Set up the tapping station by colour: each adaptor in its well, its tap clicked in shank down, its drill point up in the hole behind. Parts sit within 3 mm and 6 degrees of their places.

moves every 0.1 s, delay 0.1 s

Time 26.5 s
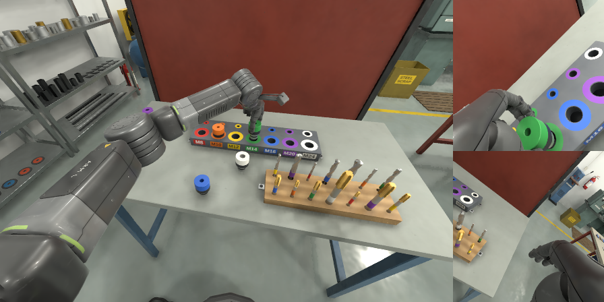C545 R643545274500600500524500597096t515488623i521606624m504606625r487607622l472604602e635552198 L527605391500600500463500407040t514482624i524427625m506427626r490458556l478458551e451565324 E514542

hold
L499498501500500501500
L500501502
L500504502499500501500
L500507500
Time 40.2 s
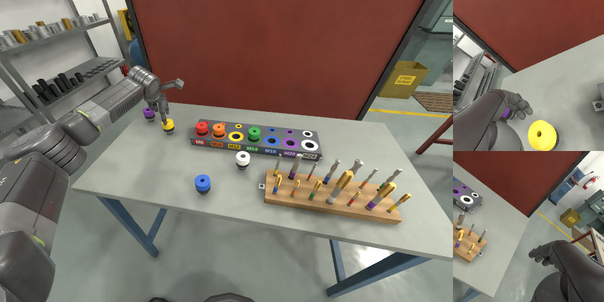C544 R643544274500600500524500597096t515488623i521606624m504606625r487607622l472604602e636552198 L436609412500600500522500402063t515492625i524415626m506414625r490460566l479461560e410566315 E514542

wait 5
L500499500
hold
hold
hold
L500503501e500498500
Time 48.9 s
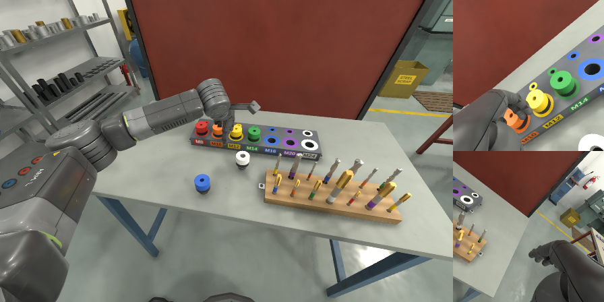C544 R643544274500600500524500597096t515488623i521606624m504606625r487607622l472604602e635552198 L499605373500600500474500403063t515492625i524415625m506414626r490459565l478460557e420568319 E514542

L478498456499519500500e457499481
L478498456499519500500e460495480
L478499457499519500500l501500501
L479499456499519500500
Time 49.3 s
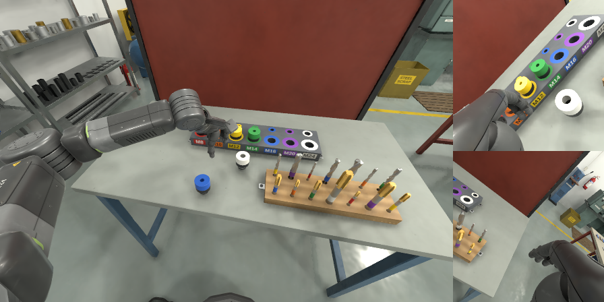C544 R643544275500600500524500597096t515488623i521606624m504606625r487607622l472604602e635552198 L491605357500600500452500412062t515492625i524415625m506415626r490459566l478460559e404567312 E514542

L479498457499519500500
L480498460499518500500l500501501
L481499464500516499500
L485503471500513499500
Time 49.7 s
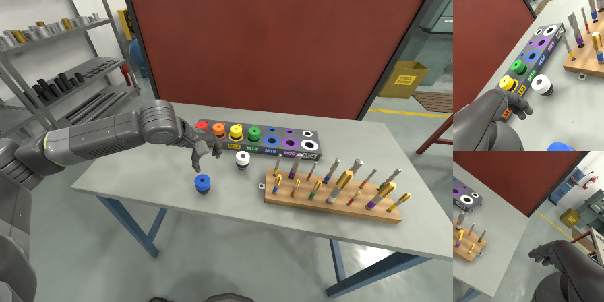C544 R643544275500600500524500597096t515488623i521606624m504606625r487607622l472604602e636552198 L484604341500600500432500426062t515492625i524415625m506415626r490460566l478461560e392566303 E514542

L489509479499509500500
L494512489499505500500
L497513496
L499508500
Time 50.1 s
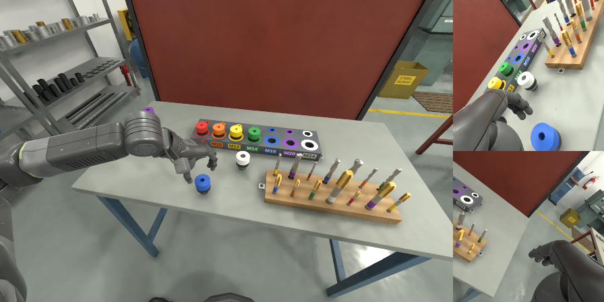C544 R643544275500600500524500597096t515488623i521606624m504606625r487607622l472604602e636552199 L481608335500600500426500432062t515492625i524415625m506415626r490460566l478461560e387566298 E514542

hold
L499500500500500500500
L499500500
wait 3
L500500502
hold
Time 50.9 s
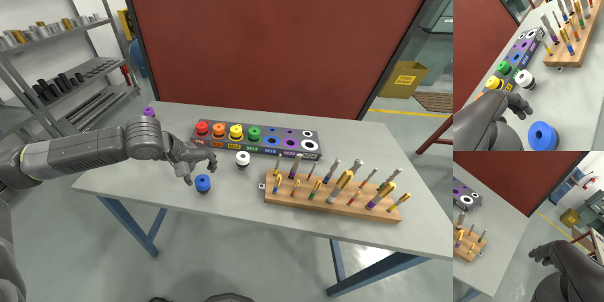C544 R643544275500600500524500597096t515488623i521606624m504606625r487607622l472604602e636552199 L481609335500600500426500432062t515492625i524415625m506415626r490460566l478461560e387567298 E514542

hold
hold
L500504500
L500509500
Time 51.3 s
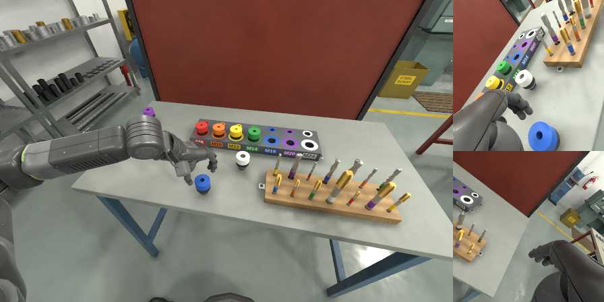C544 R643544275500600500524500597096t515488623i521606624m504606625r487607622l472604602e636552199 L481609336500600500426500432062t515492625i524415625m506415626r490460566l478461560e387567298 E514542

L500517500
L500520501t500498500i500502500m500503500
L500519501t500496500i500505500m500505500
L499514501t500496500m500505500
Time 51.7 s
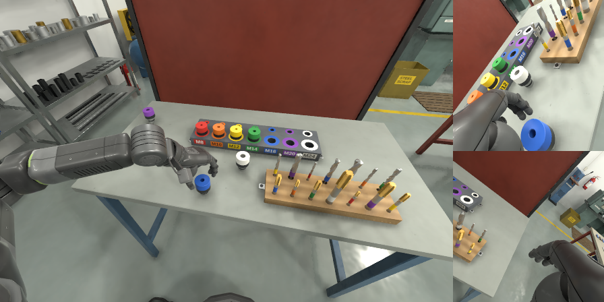C544 R643544275500600500524500597096t515488623i521606624m504606625r487607622l472604602e636552199 L482616336500600500426500432058t515490625i523417625m506417626r490460566l478461560e388570298 E514542

L499507500t500496500i500505500m500505500
Lt500496500i500505500m500505500
Lt500496500i500505500m500505500
Lt500496500i500505500m500505500
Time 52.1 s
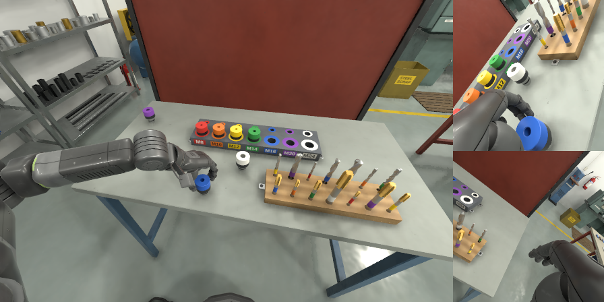C544 R643544275500600500524500597096t515488623i521606624m504606625r487607622l472604602e636552199 L482618336500600500426500432047t515485625i523423626m506423626r490460566l478461560e388570297 E514542

Lt500496500i500505500m500505500
Lt500500499i500505500m500502500
Lt501491498i500505499m500505498r500500499l501500499
Lt501479496i499509498m500509497r500500497l501500497
Lt502470493i499513497m500513496
L499496501r500500497l501500497
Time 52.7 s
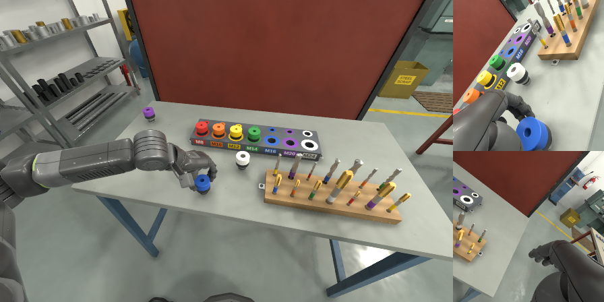C544 R643544275500600500524500597096t515488623i521606624m504606625r487607622l472604602e636552199 L482618336500600500426500432041t515483624i524427625m506427625r490460564l479461558e388570297 E514542

L499490501t503470493i498514497m499514496r500500497l501499497e500493502
L500478501m499515495
L501462501t503471492i498515496r500500497l500500498
L505450504l500500498
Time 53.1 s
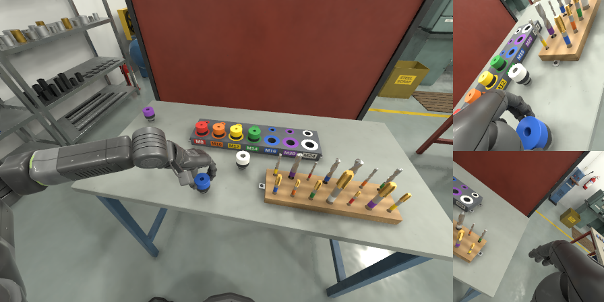C545 R643544274500600500524500597096t515488623i521606624m504606625r487607622l472604602e636552198 L482614335500600500426500432040t515482624i524426625m506427625r490460561l479460555e388567298 E514542

L511446510500499500500t502471492r500499497l500500498
L523455519500497500500
L535470529500495500500r500499498l500499498
L544484537500494500500e550497538
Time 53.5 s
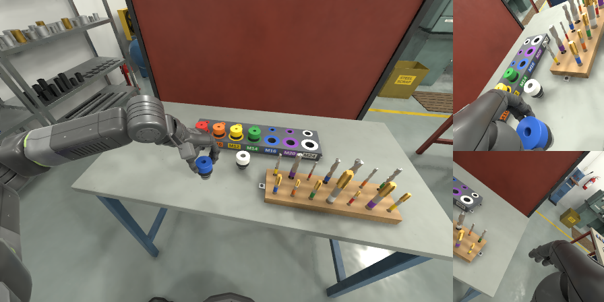C544 R643544274500600500524500597096t515488623i521606624m504606625r487607622l472604602e636552199 L487596341500600500428500431040t516482624i524427625m506427625r490459558l479460553e397563307 E514542

L548494540500493500500e551499534
L549498542500493500500r499499499l500499499e554499530
L549499541500493500500e556499526
L549499541501493500500e557498522
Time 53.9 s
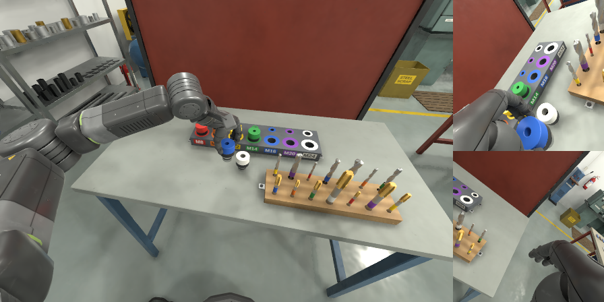C545 R643544274500600500524500597096t515488623i521606624m504606625r487607622l472604602e635552198 L505595355500600499434499425040t516482624i524427625m506427625r490458556l478459551e417563319 E514542

L548498540501493499500e557498517
L549499541501493499500e560496513
L548498541501493499500e562493509
L548499541502494500500e566491505
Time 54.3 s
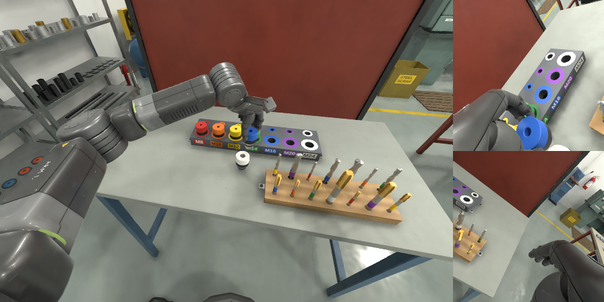C545 R643544274500600500524500597096t515488623i521606624m504606625r487607622l472604602e635552198 L524595371500600498441499419040t516482624i524427625m506427625r490458556l478459551e440561325 E514542

L546499539502494500500e566491499
L540505534501494500500e563494494
L530513526501495499500e551500492
L517520516e532506493
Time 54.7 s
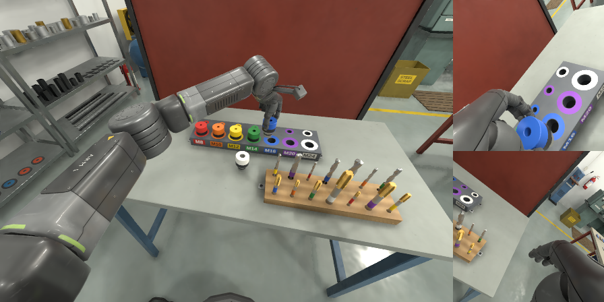C545 R643544274500600500524500597096t515488623i521606624m504606625r487607622l472604602e635552198 L541597385499600498448498415040t516482624i524427625m506427625r490458556l478459551e463559323 E514542

L506519508e515508496
L500513502e505506498
hold
Lt501471492r500499500
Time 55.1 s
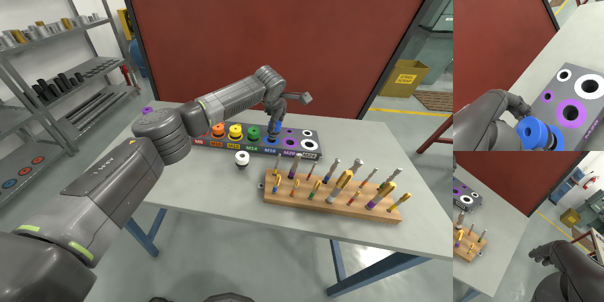C545 R642544274500600500524500597096t515488623i521606624m504606625r487607622l472604602e635552198 L545605388500600499449499414040t516482624i524427625m506427625r490458556l478459551e467562322 E514542

L498497499
hold
hold
L498500499
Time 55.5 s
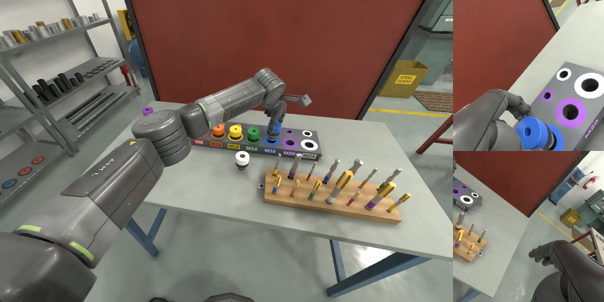C545 R643544274500600500524500597096t515488623i521606624m504606625r487607622l472604602e635552198 L545605388500600500449500414040t515482624i524427625m506427625r490457556l478459551e467562322 E514542

L498503499500499501500
L498506499
L499507499
L499511499
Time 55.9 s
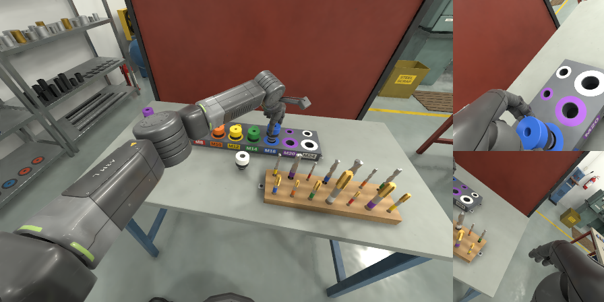C545 R643544274500600500524500597096t515488623i521606624m504606625r487607622l472604602e635552198 L544607388499600500450499414040t515482624i524427625m506427625r490457556l478459551e467563322 E514542

L499514499
L498514499
L499511499
L499505499
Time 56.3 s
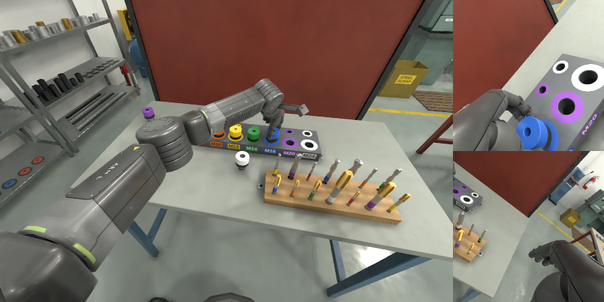C545 R643544274500600500524500597096t515488623i521606624m504606625r487607622l472604602e635552198 L544614388499600500450499414040t515482624i524427625m506427625r490457556l478459551e468567322 E514542

L499500499
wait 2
L499499499t501478495i498511498m501511497
Lt500492499i499504499m500504499
Lt500501500i500499500m500499500
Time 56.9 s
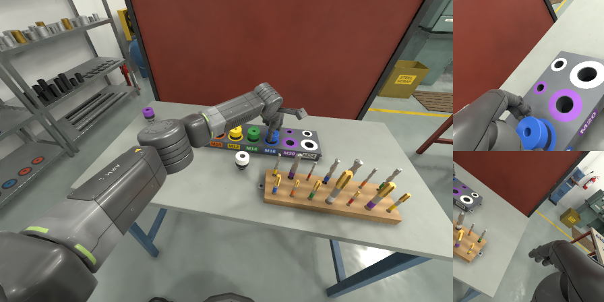C544 R643544275500600500524500597096t515488623i521606624m504606625r487607622l472604602e635552198 L545615389499600500450499414042t515483625i524426625m506426626r490457556l478459551e468567322 E514542

L498498499t500501500i500499500
L498495499t500501500i500498500m500498500
L498490499t500502500i500498500m500498500
L499482499t500505500i500495500m500495500r500501501l500501501
L499474499t500505500i500494500m500494500r500502504l501503503
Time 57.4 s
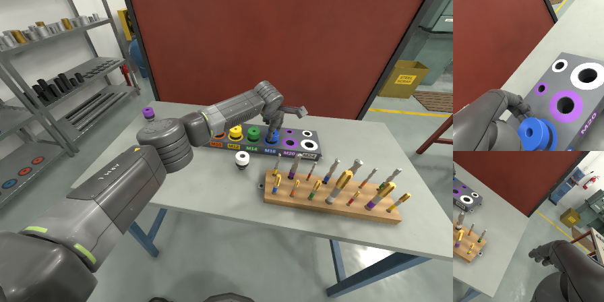C544 R643544275500600500524500597096t515488623i521606624m504606625r487607622l472604602e635552198 L545612389499600500450499414048t515486625i524423625m506423626r490458556l478459551e468566322 E514542

L499470499t500503500r500501503l501502505
L499470499r500501507
L499476500t500499500
L499484499r500501505l500499503
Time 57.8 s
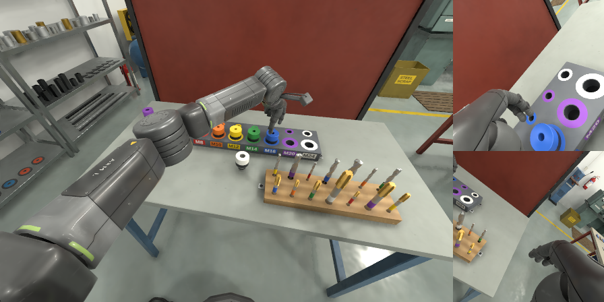C544 R643544275500600500524500597096t515488623i521606624m504606625r487607622l472604602e635552198 L545601389499600500450499414056t515489625i524418625m506418626r490460563l479461556e468561323 E514542

L498492499r500500502
Lr500500501l500500503
Lr500500501
hold
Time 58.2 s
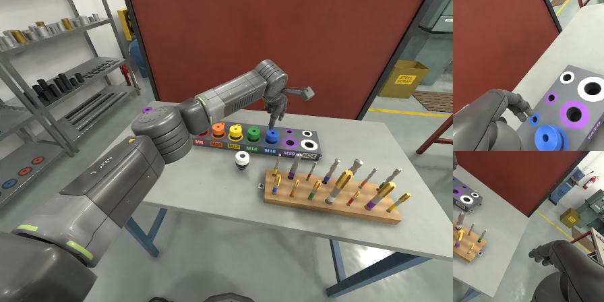C544 R643544275500600500524500597096t515488623i521606624m504606625r487607622l472604602e635552198 L544600389499600500450499414055t515488625i524418625m506418626r490460566l478461559e468560323 E514542

hold
hold
hold
L499498498
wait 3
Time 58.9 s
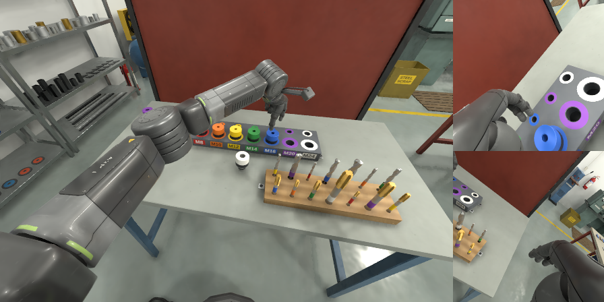C544 R643544275500600500524500597096t515488623i521606624m504606625r487607622l472604602e635552198 L545600388499600500450499414055t515488625i524418625m506418626r490460566l478461559e468560323 E514542

B500500499
B504499490
B512496474
B521493455
B527490441
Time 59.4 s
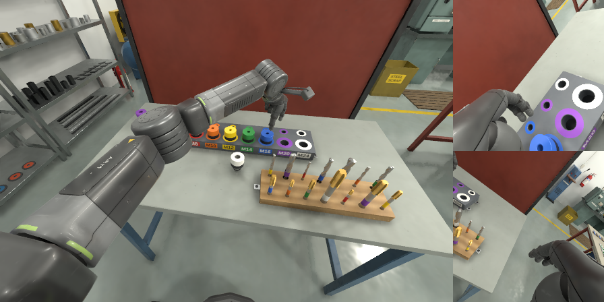C544 R643544275500600501524499597096t515488623i521606624m504606625r487607622l472604602e636552199 L545599389500600500450500414055t515488625i524418625m506418626r490460566l478461559e469560324 E514542

B530489433
B530488432
B527490439
B522492450
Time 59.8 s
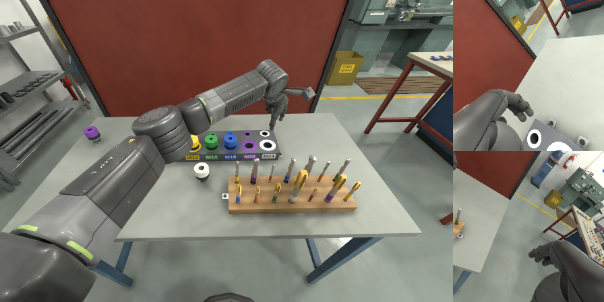C545 R643545274500600500524500597096t515488623i521606624m504606625r487607622l472604602e635552197 L545600388499600499450499414055t515488625i524418625m506418626r490460566l478461559e467560322 E514542

B516495465
B507498484
hold
hold
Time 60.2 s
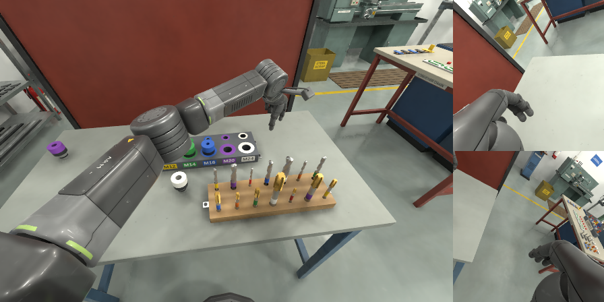C545 R642544274500600500524500597096t515488623i521606624m504606625r487607622l472604602e634552198 L544600388499600500450499414055t515488625i524418625m506418626r490460566l478461559e466560322 E514542

hold
hold
hold
hold
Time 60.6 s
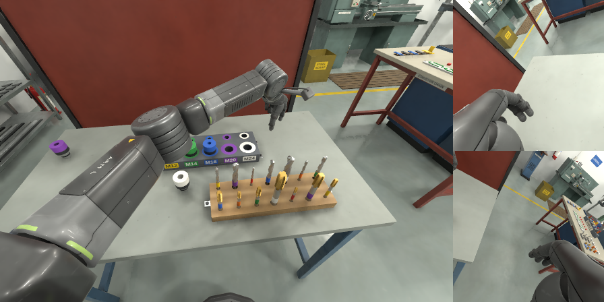C544 R643544275500600500524500597096t515488623i521606624m504606625r487607622l472604602e635552198 L545600388499600500450499414055t515488625i524418625m506418626r490460566l478461559e468560323 E514542

hold
hold
E503500
E519499
